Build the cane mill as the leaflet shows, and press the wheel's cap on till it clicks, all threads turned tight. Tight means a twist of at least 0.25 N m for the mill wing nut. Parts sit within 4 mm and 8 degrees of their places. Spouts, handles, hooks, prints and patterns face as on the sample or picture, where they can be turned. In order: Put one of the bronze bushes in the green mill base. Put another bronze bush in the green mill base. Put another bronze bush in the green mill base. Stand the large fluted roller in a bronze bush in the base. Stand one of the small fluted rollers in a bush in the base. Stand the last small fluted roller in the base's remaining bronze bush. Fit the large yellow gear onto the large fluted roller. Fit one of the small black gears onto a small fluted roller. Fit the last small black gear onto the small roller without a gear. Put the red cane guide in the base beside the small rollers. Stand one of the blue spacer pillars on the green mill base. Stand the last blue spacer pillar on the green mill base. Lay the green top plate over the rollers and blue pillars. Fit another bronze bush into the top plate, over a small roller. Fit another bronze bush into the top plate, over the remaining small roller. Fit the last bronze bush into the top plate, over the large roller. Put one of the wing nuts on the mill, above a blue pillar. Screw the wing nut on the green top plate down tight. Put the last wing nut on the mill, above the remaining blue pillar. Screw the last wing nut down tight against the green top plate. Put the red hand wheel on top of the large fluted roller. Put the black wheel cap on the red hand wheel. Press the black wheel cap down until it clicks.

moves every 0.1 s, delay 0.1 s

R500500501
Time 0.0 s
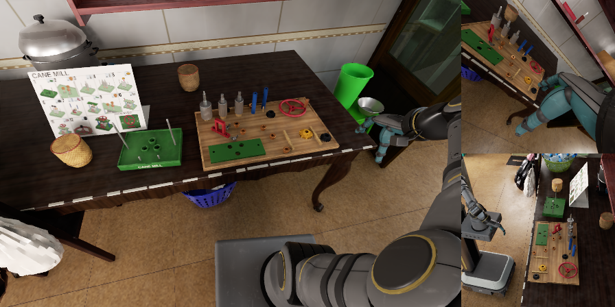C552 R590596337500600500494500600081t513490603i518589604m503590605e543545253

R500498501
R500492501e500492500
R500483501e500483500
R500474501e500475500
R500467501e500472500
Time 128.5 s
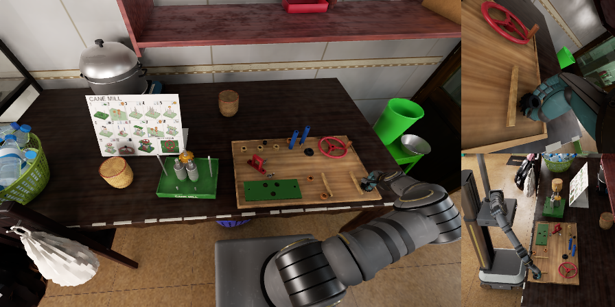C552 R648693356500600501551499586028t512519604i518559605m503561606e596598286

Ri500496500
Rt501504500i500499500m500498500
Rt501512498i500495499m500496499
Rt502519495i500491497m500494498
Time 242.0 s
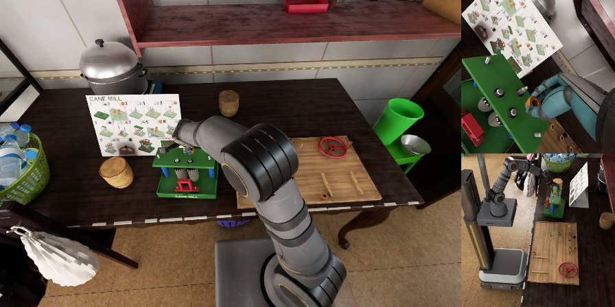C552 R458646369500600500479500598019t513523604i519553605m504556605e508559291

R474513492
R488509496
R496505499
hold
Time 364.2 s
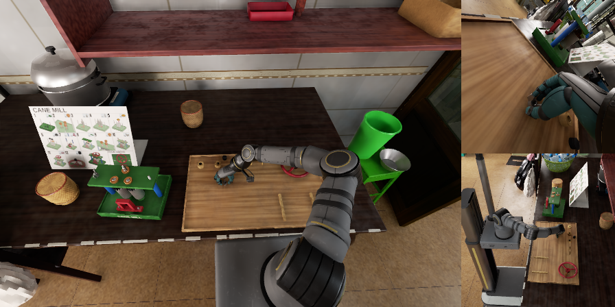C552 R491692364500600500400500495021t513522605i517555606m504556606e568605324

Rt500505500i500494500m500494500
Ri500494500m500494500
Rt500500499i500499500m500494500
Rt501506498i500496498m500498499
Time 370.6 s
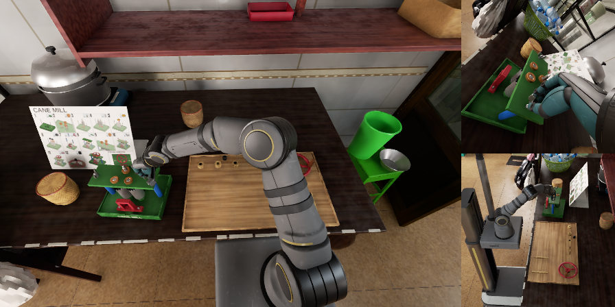C552 R424652346497600503406496533006t513529604i519546605m503550605e515569312

R501506500
R501505500
hold
hold
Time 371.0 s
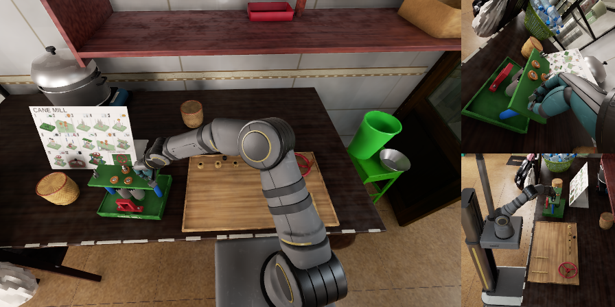C552 R424654346497600503406496533006t513529604i518546604m503550605e515570313

hold
Rt501513495i499493497m501492496
Rt500504499i499498499m500497499
Rt500499500i500501500m500501500
Rt500499500i500501500m500501500
Rt500498500i500501500m500502500
Rt500498500i500502500m500502500
Rt500494500i500507500m500505500
Rt500489500i500511500m500510499
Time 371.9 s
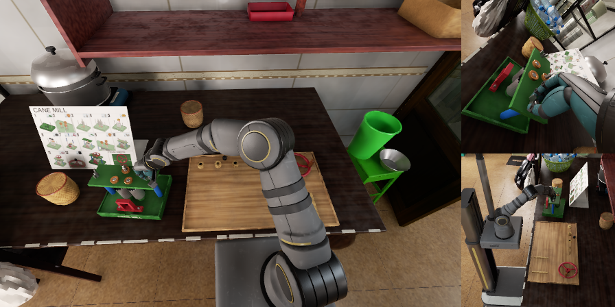C552 R424655346497600503406496533012t513527604i518549605m503554605e515570313

Rt500484500i499517500m500511499
Rt500481501i499518501m500514501
R503499499t500481501i499521501m500517501
R509497497499500499500t500481500i500521500m501520500
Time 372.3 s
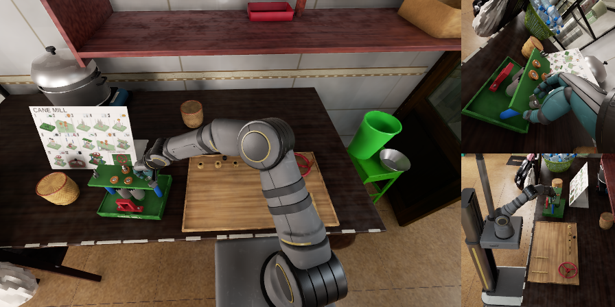C552 R424655346497600503406496533051t513507605i518571606m503570606e515570313

R516494495498500498500t500485499i500519498m501518499
R520492494497500498500m500513499
R520492494497500498500t500493499
R514495495
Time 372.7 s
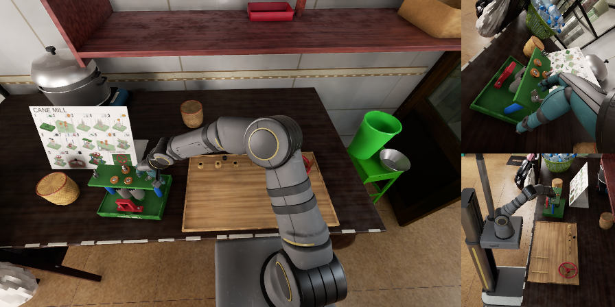C552 R429653344499600501406498533081t513492604i518588604m503588605e518568312

hold
R503499499
hold
hold
R501499505
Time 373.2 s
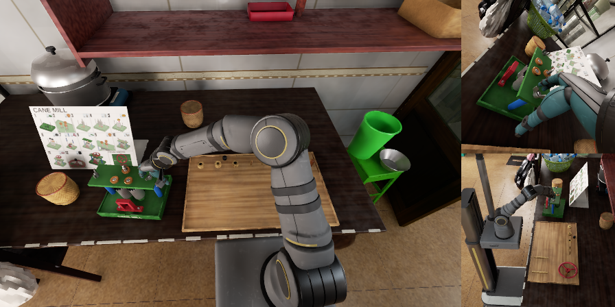C552 R431652343500600500406500533081t513489603i518589604m503589605e520566312

R501499509
R506499516
R513499519
R521500514
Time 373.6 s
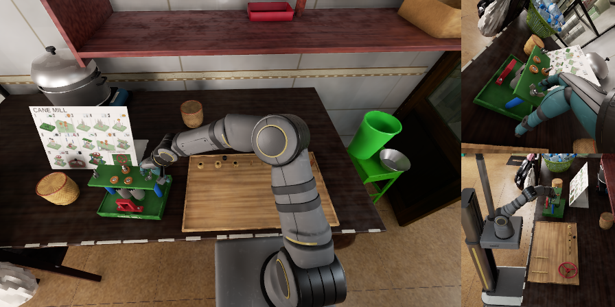C552 R433652347500600500406500533081t513489603i518589604m503589605e522568314

R527500506
R526500492
R522500482i500497501
R512500475
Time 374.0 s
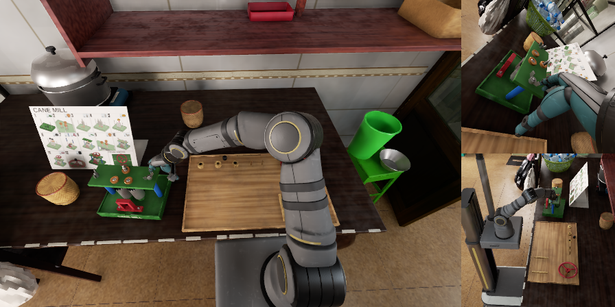C552 R440652346499600500406499533081t513489603i517593602m503589605e528565312

R503500473i500494502
R493499473i501495502
R485499475i502497501
R478499484i501500500
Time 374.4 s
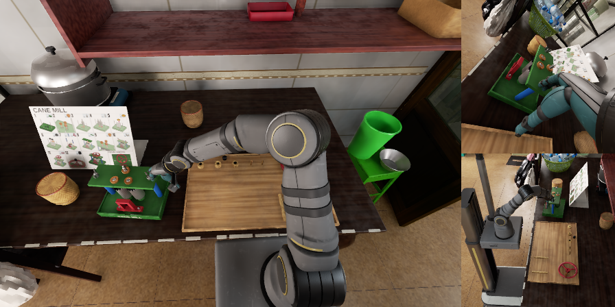C552 R440651340500600500405500532081t513489603i517588604m503589605e526560312

R473499493i500502499m501501500
R474500507i500502499m502502500
R479500518i500501500m503503500
R489500526i500501500m502505500
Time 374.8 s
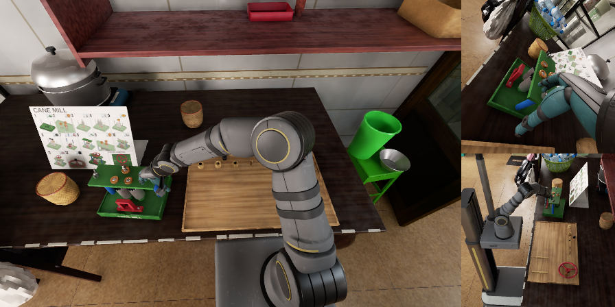C552 R432651339500600500405500532081t513489603i518588604m503586606e520561310

R498500528
R508500528m499505499e512514516
R516500526e516511513
R523499517m499500499e520503507
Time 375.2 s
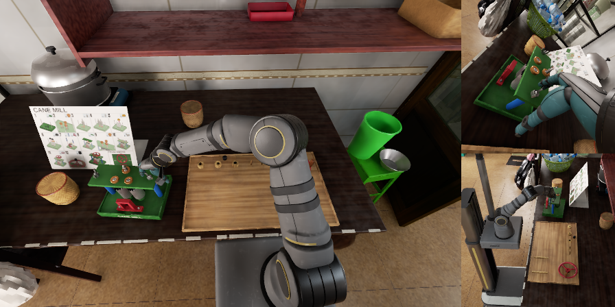C552 R432653347500600500406500533081t513489603i519590604m504592605e522569314

R528499508m499498500e522496501
R528499495i498498501e519488494
R524500483e514484488
R514500475i498495502e504482484
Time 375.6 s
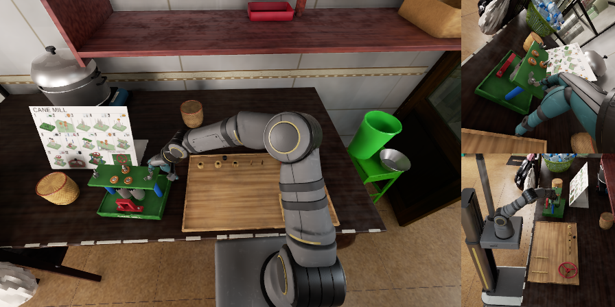C552 R439652348499600500406499533081t513489603i518594602m504591605e527567314

R505500472i499493502e496484483
R494500472i501494502e488487484
R487500475i501496501e484491486
R479500483i502500500e480497492
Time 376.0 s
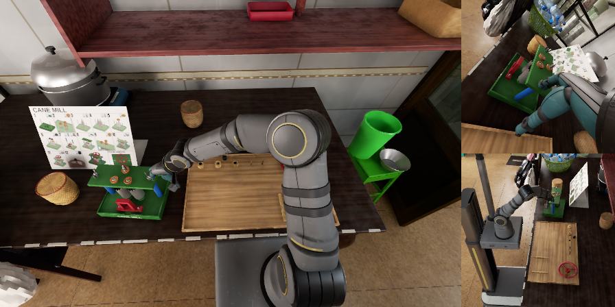C552 R440651340500600500405500531081t513489603i517587605m503590605e527560312

R474499492i501502500m501500500e478504498
R473499505e482511507
R478500516i500502500m502502500e488517514
R487500524m502504500e496518517
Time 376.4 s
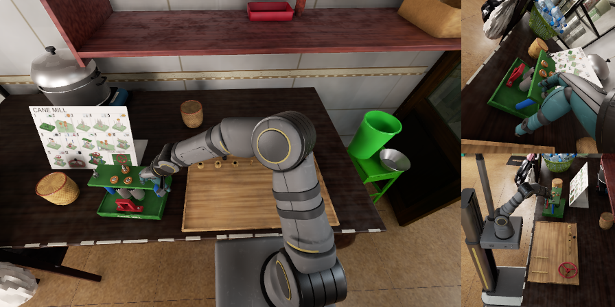C552 R432651338500600500405500532081t513489603i518589604m503586606e520560310

R497500528e503517517
R507500528m500504499e509513515
R514500527m499504499e514510513
R522499519e519503508
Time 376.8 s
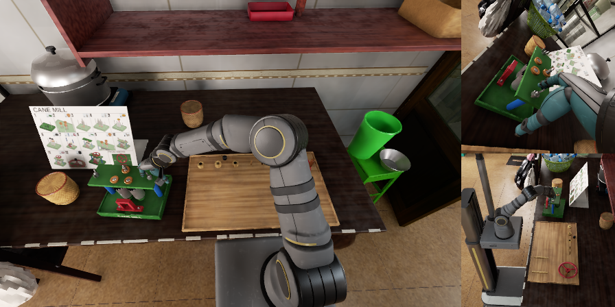C552 R431653346500600500406500533081t513489603i518588605m505591605e520567312

R528499509m499499500e522497502
R529500496e520489494
R525500485e514484488
R515500477e505483485
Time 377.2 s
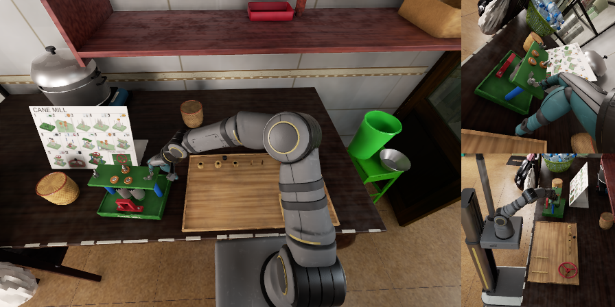C552 R439652348499600500406499533081t513489603i518591604m504591605e527567314

R505500473e497484484
R496500472e489487484
R488500474i501499500e484489486
R480500481i501500500e480496491
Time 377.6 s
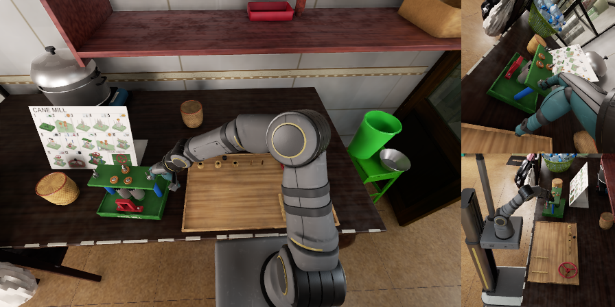C552 R440651341500600500405500532081t513489603i517588605m504590605e527560312

R474499490i501502499e478503497
R473500503m501500500e482511505
R477500514e487516512
R486500524i500503499m501503500e495518517
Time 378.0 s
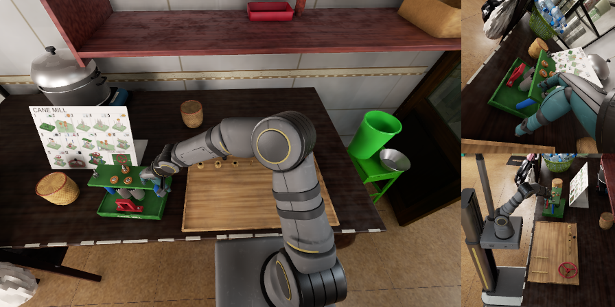C552 R432651338500600500405500532081t513489603i518586605m503587606e520560310

R496500528m501504499e503516517
R506500529m500505499e509514516
R513499527e514511513
R521500520m498502500e518504508
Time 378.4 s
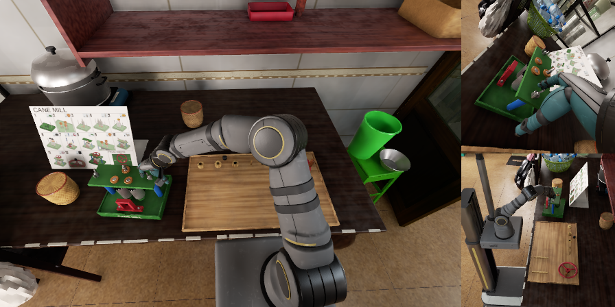C552 R431653345500600500406500533081t513489603i518588605m505591605e520567312

R527499510m499499500e521497503
R529500498e520489496
R526500487e516485489
R516500477e507483485
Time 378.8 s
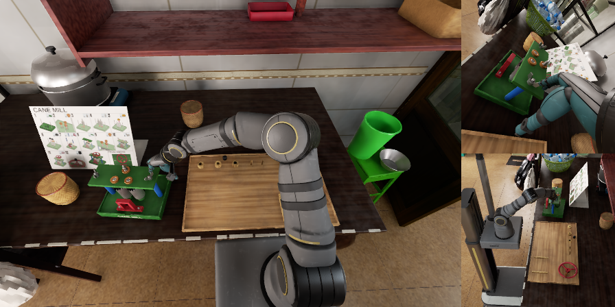C552 R439653348499600500406499533081t513489603i518591603m504591605e526567314

R506500473i499498501e498484484
R497500472i500497501e490486484
R490500473e485489485
R482500479e481495489
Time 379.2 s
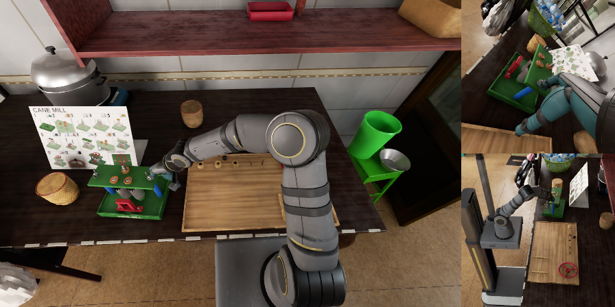C552 R440652341500600500405500532081t513489603i516588604m504590605e527561312

R475499489i501501500e479501495
R473499501e481510505
R475500513i501501500e486515512
R485500523m502503500e494517516
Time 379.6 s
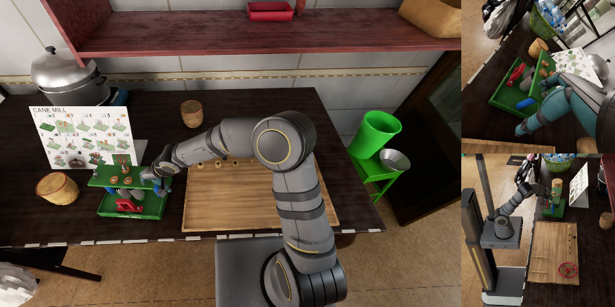C552 R432651338500600500405500532081t513489603i517589604m503587605e520560310

R495500527m501504500e502517517
R505500529m500504500e509514516
R512500527m499504500e513512514
R520500521m498502500e517505509
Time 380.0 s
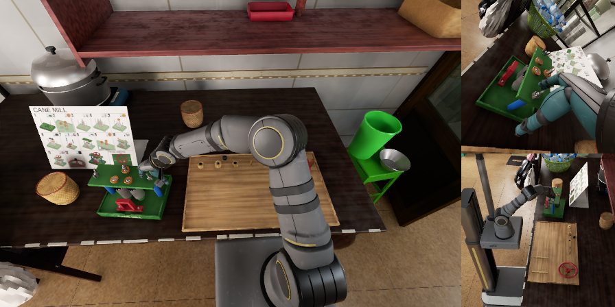C552 R431653345500600500406500533081t513489603i518589604m505591605e519567312

R525499512m499499500e520499503
R525499502e518493498
R520500496i498498501e513491495
R512500494m500499500e507493496
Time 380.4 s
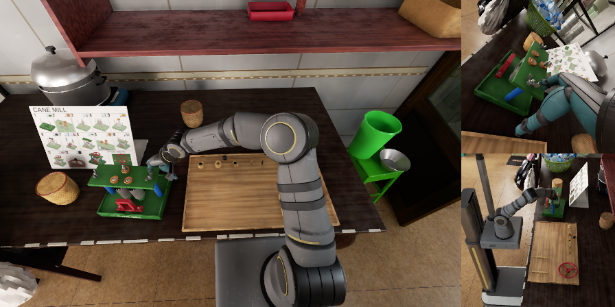C552 R438653349499600500406499533081t513489603i519592603m504591605e525568314

R507500496i498495502
Ri499493502
Ri499492503
Ri500491503
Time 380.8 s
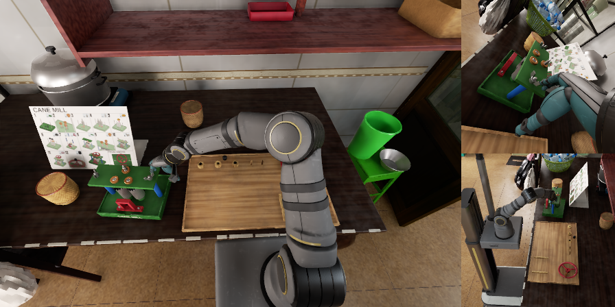C552 R440653347499600500406499533081t513489603i517594602m504590605e527566313

Ri500491503
Rt500504501i501488504m500499500
R502498499t500512502i501492503m500493500
R503496499t500517501i501494502m500488500
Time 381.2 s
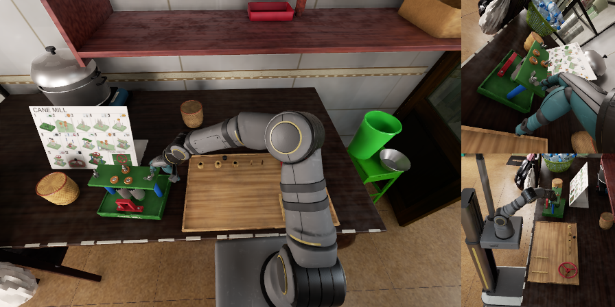C552 R440653347499600500406499534081t513493604i517591603m504588605e527566313

R510491503500501500500t500515501m500488500
R520487507500502500500t500512500m500488500
R535486515500504500500t500512500m500488500
R547487522500506500500t500512500m500488500
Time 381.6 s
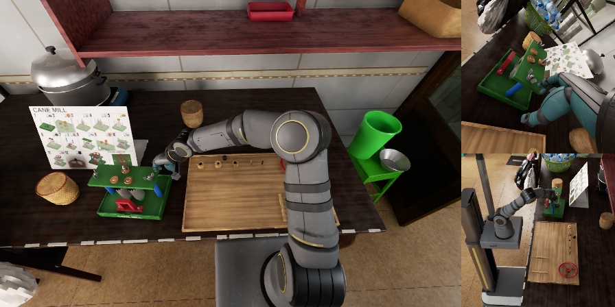C552 R443650349499600500406499535060t513508605i518586605m504575605e530565312

R557490526500507500500t500513500m500488500
R563493527500508500500t500512500m500488500
R566495526500508500500t500504500m499488500
R567497525500508499500t500503500m499495500
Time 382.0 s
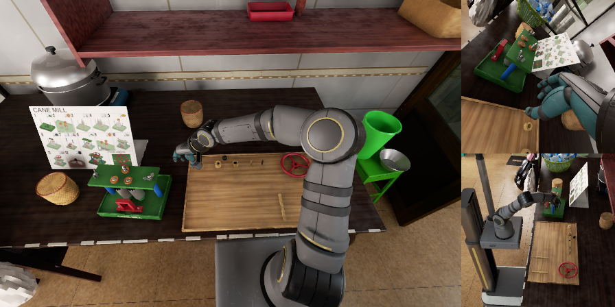C552 R464645360499600501409499542037t513523605i518586605m504559605e546561313

R567499524499508499500t500502500m500495500
R567500524499508500500t500507498i500493501m500499499
R567501523500508500500t500499500i500498501m500499500
R568501522500508500500t500501500i500493500m500499500e541512486
